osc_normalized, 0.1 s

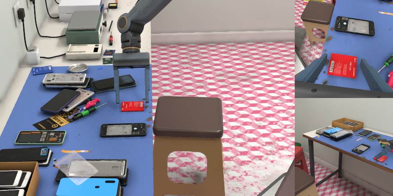R 549 468 32, -44 43 -79, 70 71 0, 92. Camera -569 1478 892, 62 -61 -49, -71 -71 -3

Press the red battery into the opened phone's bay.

[-0.001, -0.002, -0.021, -0.001, 0.004, -0.002, -0.42]
